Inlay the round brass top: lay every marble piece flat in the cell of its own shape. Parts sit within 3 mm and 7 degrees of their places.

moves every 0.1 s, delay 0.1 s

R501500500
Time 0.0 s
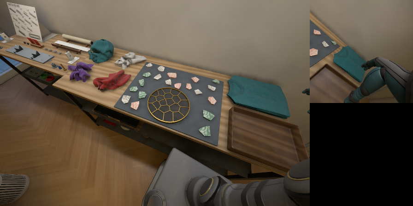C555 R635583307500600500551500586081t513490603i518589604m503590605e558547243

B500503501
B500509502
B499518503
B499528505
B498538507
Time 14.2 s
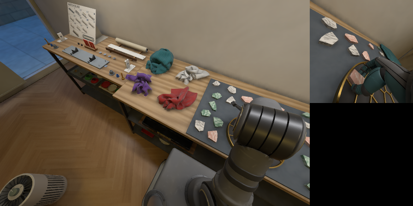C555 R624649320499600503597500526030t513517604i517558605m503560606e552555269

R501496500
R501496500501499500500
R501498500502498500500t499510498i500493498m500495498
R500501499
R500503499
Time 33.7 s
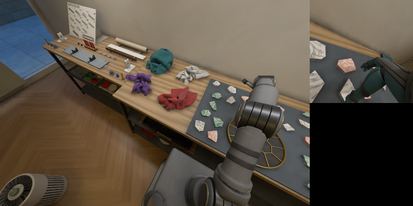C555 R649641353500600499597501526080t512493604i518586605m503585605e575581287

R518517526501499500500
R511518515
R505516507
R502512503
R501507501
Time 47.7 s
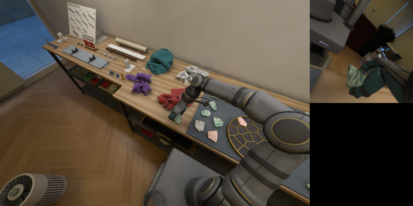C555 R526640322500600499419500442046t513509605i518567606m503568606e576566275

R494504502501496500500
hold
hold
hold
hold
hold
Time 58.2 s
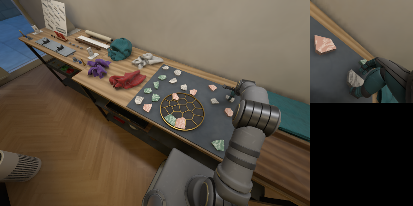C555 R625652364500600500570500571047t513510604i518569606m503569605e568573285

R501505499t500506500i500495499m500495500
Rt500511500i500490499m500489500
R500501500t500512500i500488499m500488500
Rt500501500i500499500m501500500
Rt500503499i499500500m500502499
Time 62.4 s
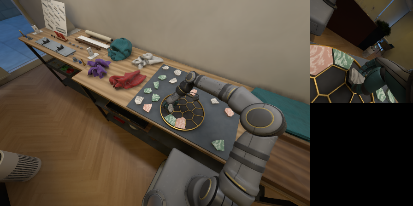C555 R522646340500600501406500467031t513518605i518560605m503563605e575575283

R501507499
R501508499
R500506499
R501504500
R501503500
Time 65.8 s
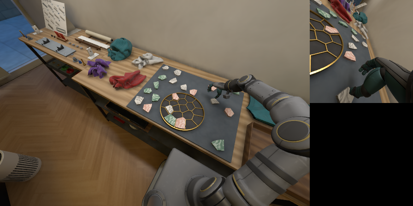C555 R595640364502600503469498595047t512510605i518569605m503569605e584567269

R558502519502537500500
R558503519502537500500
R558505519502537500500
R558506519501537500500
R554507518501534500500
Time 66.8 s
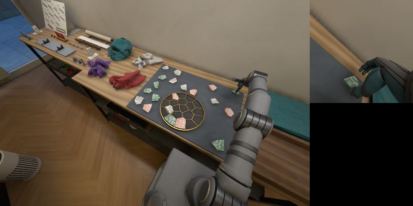C555 R641647379503600504564495577047t512510605i518569605m503569605e582596290

R501509501
hold
hold
hold
hold
hold
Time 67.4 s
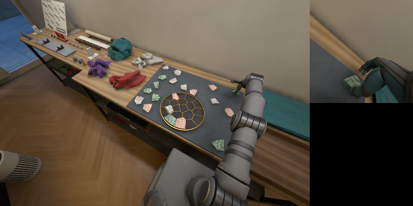C555 R642649379504600504564494576047t512510605i518569605m503569605e582597290

R501505500
R501510499
R501511499
R501508499t500503500i500497500m500497500
Rt500509500i500492500m500492500
Rt500513500i500488500m500488500
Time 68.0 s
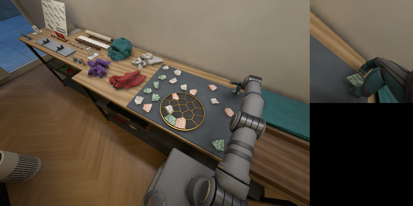C555 R642653379504600504564494576044t512511605i518568605m503568605e582599290

Rt500503500i500496500m500497500
Rt501505499i499497499m500499499
Rt501509498i499495499m500500499
R500498500t501511498i499494499m500498499
R500490500
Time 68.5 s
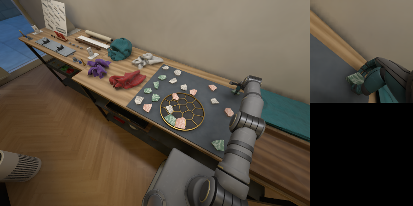C555 R642653379504600504564494576031t513518604i518562605m503561605e582599290

R500482497500502501500t501510498i500491498m500496499
R499477486500510501500
R497477472500518501500
R496478458500527501500
R496481448500533502500
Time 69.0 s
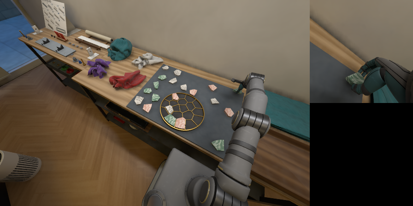C555 R641644371503600504578495562030t512518604i518561605m503560604e575583288

R496484441499538502500
R496487439499540502500
R496489439499540502500
R496491440499540501500
R496492440499540501500
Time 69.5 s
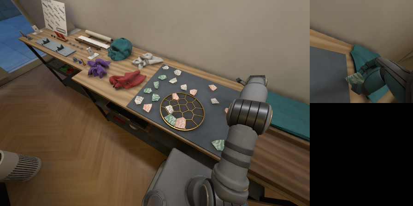C555 R639639346502600503599498512030t512518604i518561605m503560604e559569285

R496494440499540501500
R496495439499540502500
R495497440499539502500
R495498441499539501500
R495501443498538501500
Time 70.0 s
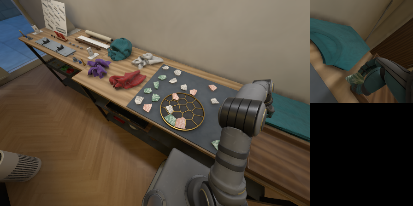C555 R637637318501600502587500451030t512518604i518561605m503560604e553565282

R497504449498534501500
R497506458498528501500
R498508471499520501500
R499509482499512501500
R500507491
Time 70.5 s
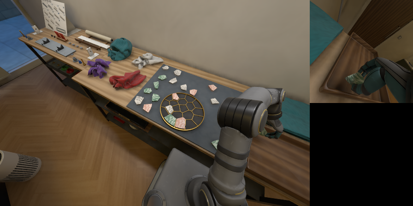C555 R635639299500600501557500418030t512518604i518561605m503560604e553566283

R500504496499502500500
R500501499
hold
hold
hold
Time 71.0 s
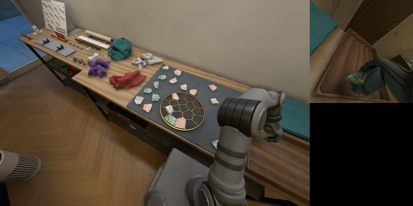C555 R635641297500600500554500416030t512518604i518561605m503560604e554566283

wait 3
R500500500 B500501500
B500505500
B500513500
B500522500
B500530500
B500537500
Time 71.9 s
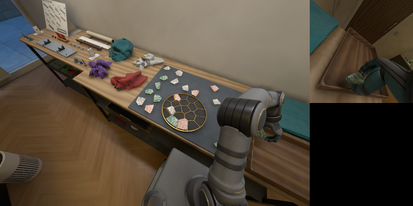C555 R635641297500600500554500416030t512518604i518561605m503560604e552566284

B500545501
B500551501
B500556500
B500561500
B500565500
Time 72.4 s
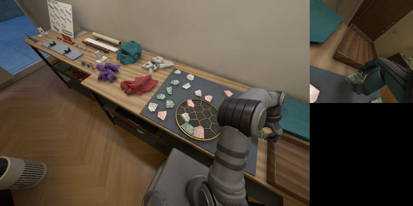C555 R635641297500600500554500416030t512518604i518561605m503560604e550566285

B500568501
B500570501
B500571500
Rt500511498i500493499 B500572500
R501500500 B500571501
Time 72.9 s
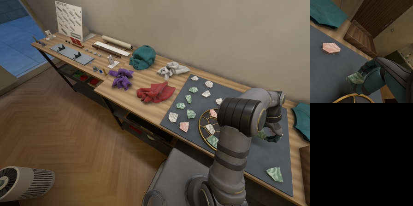C555 R635641297500600500554500416030t512518604i518561605m503560604e550566285

B500568501
B500565500
B500561500
B500556500
B500551501
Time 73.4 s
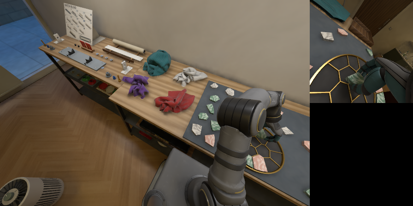C555 R635641297500600500554500416030t512518604i518561605m503560604e554566283

B500545501
B500537500
B500529500
B500522500
B500514500
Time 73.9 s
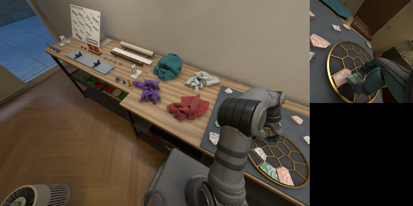C555 R635641297500600500554500416030t512518604i518561605m503560604e554566283

hold
hold
hold
hold
hold
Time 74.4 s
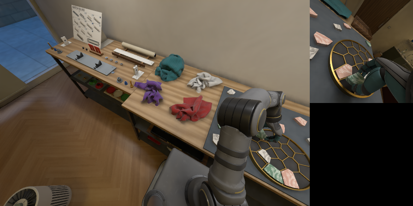C555 R635641297500600500554500416030t512518604i518561605m503560604e554566283

hold
Rt502511498
hold
hold
R500504499498500499500
R500508499496500497500
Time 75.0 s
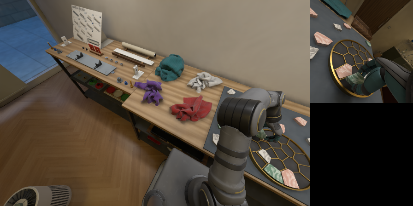C555 R635641297500600499554499416030t512518604i518561605m503560604e554567284

R500510499
R501510499
R501508499
R501507500500501500500
hold
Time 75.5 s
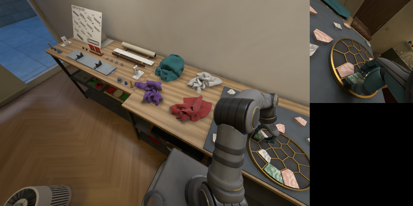C555 R635646297503600496554495416030t512518604i518561605m503560604e553569286

hold
hold
R501500498505502503500
R501502497509504506500
R501504497508503505500
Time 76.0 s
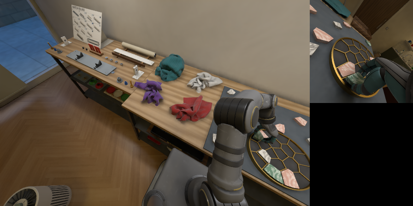C555 R635646297501600499552499415030t512518604i518561605m503560604e555568285

R501506499
R501507500501500501500
R501506500
R501505500
R500503500
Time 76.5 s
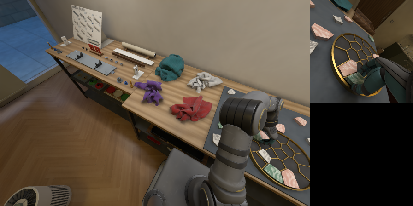C555 R635649296497600505551506414030t512518604i518561605m503560604e557568285

hold
hold
hold
Rt501505499i500496499m500498500
Rt500501500i500499500m500499500
Rt500499500i500501500m500501500
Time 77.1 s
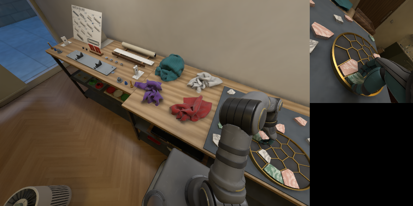C555 R635650296497600505551506414031t512517604i518562605m503561605e557569285

Rt500499500i500502500m500502500
Rt500498500i500503500m500503500
Rt500497500i500503500m500503500
Ri500502500
hold
R502495498500501500500m500501500
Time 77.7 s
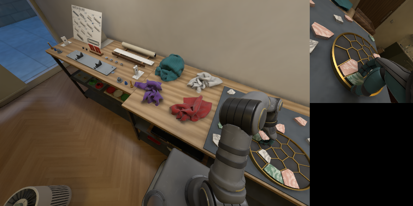C555 R635650296497600505551506414039t512514605i518565605m503564605e557569285

R505486494
R514480483500503500500t501495500i499505500m500506500
R527480466499506500500t501489500i499510500m500511500
R537484452499509500500t500488500i500512500m500512500
R543489445498510500500t500491500i500509500
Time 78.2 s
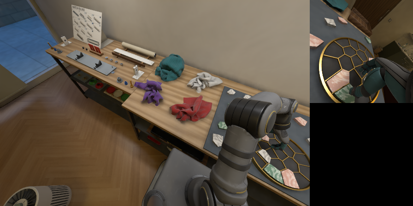C555 R643643286497600504544505410056t513505605i518574605m503574605e561567282

R545492442499511499500
R546495442498511499500
R546497441499511499500
R545499442499511499500
R545500441499511499500
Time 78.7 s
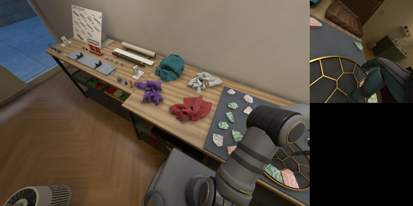C555 R664640259498600503528503404065t513500605i518578605m503578605e580572278

R545501442498511499500
R546503442498510499500
R545505443499510499500
R542508446499510499500
R538510452499509499500
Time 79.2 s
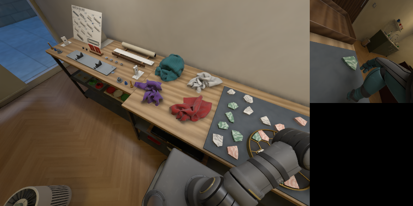C555 R685642232499600501511501401065t513500605i518578605m503578605e602586263

R529513462499507499500
R519515475500504499500
R511515487500502499500
R505513496
R502509500
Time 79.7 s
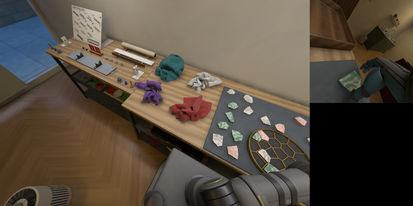C555 R694649221500600500504500400065t513500605i518578605m503578605e612601247

R500504501
hold
hold
hold
hold
R500504500
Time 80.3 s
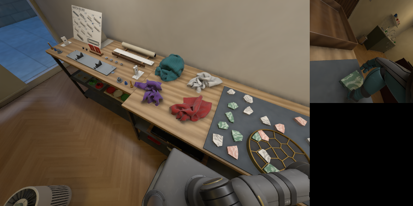C555 R694650221500600500504500400065t513500605i518578605m503578605e612601248

R501509500
R501510500
R500507500t500502500i500498500m500497501
Rt500507500i500492500m500491501
Rt500511500i500489500m500488500
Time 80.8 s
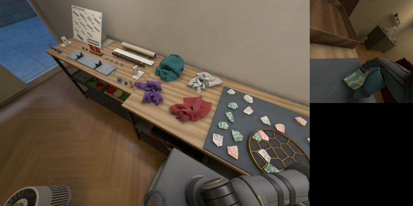C555 R694653221500600500504500400060t513502605i518576605m503575606e612603248

R500500500t500511500i500489500m500490500
Rt500509500i500502500
Rt500502500i500499500m500500499
Rt500506500i500497500m500499499
Rt500510500i500492500m501496499
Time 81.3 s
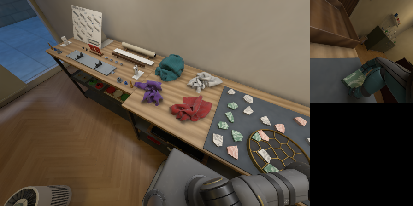C555 R694653221500600500504500400051t513507605i518571606m503569605e612603248

R500498501t500510499
R500491501i500493499m500495499
R500483501500498500500t501510499
R497480503500491500500
R494481506500483500500
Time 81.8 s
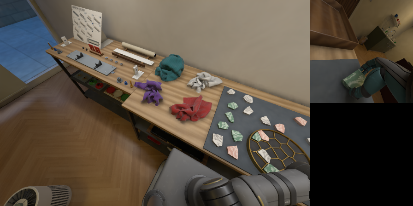C555 R694648221500600500511500401049t513507605i518570605m503568605e611599250

R490484509500475500500
R487486510500467500500
R484489512500461500500
R482491514500458500500
R482492514500457500500
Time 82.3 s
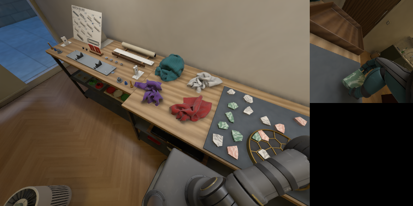C555 R688643226500600500557500418049t513507605i518570605m503568605e597575261

R483493514500456500500
R484494513500456500500
R484495513500456500500
R484495513500456500500
R484495513500456500500
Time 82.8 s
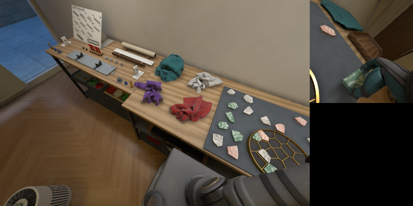C555 R680641232500600500597500475049t513507605i518570605m503568605e585558246

R485495513500456500500
R485495513501456500500
R485495514501456500500
R485496514501456500500
R485498514501455501500
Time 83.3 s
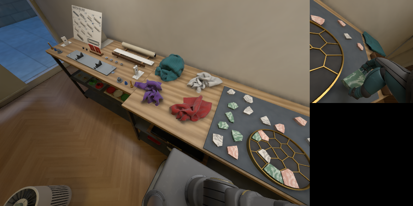C555 R672639239501600498587500550049t513507605i518570605m503568605e581556225

R485499514502455501500
R484500513502456501500
R484501513501456501500
R484502513501456501500
R485504513501457501500
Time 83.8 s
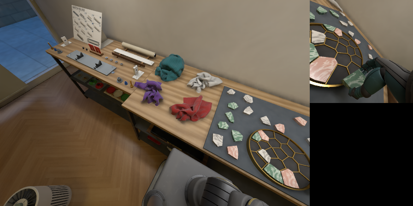C555 R666639245501600499539500592049t513507605i518570605m503568605e586561217

R486505512501460501500
R487507511500465501500
R490508509500473500500
R493511507500483500500
R497512504500491500500
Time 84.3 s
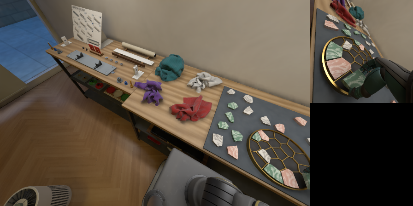C555 R660643250501600500489500599049t513507605i518570605m503568605e593568216

R499511502500496501500
R500508501
R500504500
hold
hold
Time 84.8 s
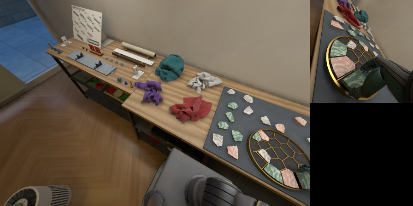C555 R660646250500600500485500599049t513507605i518570605m503568605e595571215

hold
R499501501498500498500
R498502502496500497500
R498504502
R499506502
R500507501
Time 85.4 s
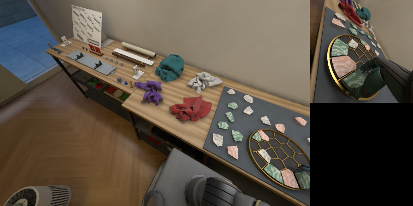C555 R660648250502600497485504599049t513507605i518570605m503568605e594569216

R500506501
R500504501
R500503501t499511499m501497500
hold
hold
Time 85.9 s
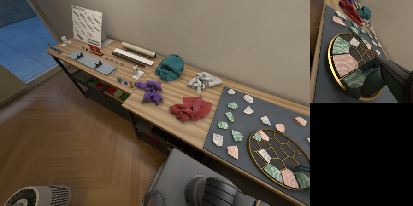C555 R659650250502600497485504599049t512508604i518570605m504569605e595570216

hold
Rt500508500i499495500
Rt500503500i500498500m500499500
Rt500499500i500501500m500501500
R500500500t500499500i500501500
Rt500498500i500502500m500502500
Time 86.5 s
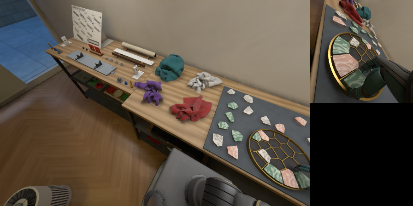C555 R659650250502600497485504599051t512506604i518571605m504569606e595570216

Rt500498500i500503500m500503500
Rt500497500m500503500
Rt500499500m500504500
R500498501
R500492501t501500500
R500486501t501498500i500503500m500503500
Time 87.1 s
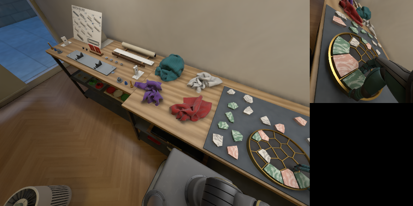C555 R659649250502600497485504599058t512504604i518574605m504574606e595570216

R500481500502500501500t501493500i500507500m500507500
R500480500503500502500
R501483500
R501489500501500501500
R500494501
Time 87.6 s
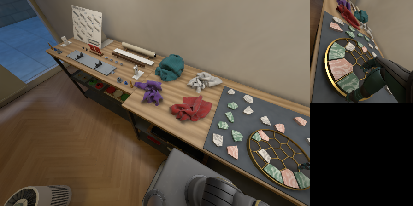C555 R660641250501600499485501599071t513497604i518581605m504581606e593568216

hold
hold
hold
B500499500
B500492500
B500478500
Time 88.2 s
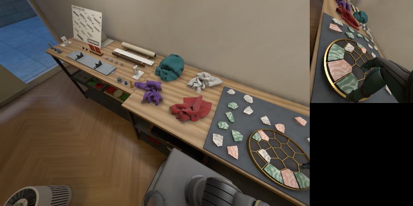C555 R660641250501600499485501599072t513497604i518581605m504581606e594568216

B500462500
B500451500
R502501499 B500445499
B500444499
B500449500
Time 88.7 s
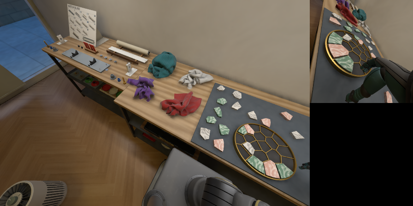C555 R659641250500600500485500599072t513497604i518581605m504581606e593568216

B500459500
B500472500
B500487500
hold
hold
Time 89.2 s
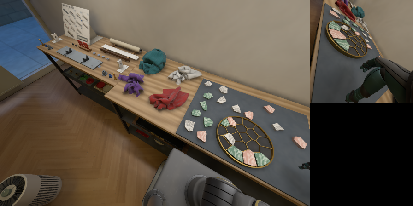C555 R659641251500600500485500599072t513497604i518581605m504581606e592568217

hold
hold
hold
hold
R497494511500503500500
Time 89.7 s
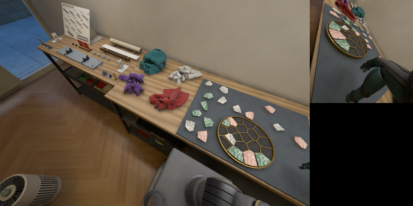C555 R659641250500600500485500599072t513497604i518581605m504581606e593568216

R493489524500506500500
R488488544501511500500
R484491558501515501500
R482494567502518501500
R481496570502519501500
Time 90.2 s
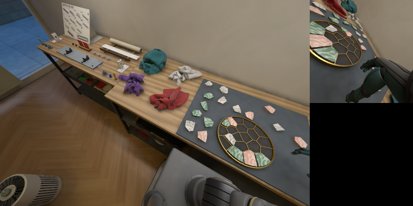C555 R653637274499600501507499600072t513497604i518581605m504581606e587560223

R481498570502519501500
R480499570502518502500
R480500570502518502500
R481501570502519501500
R481501570501519501500
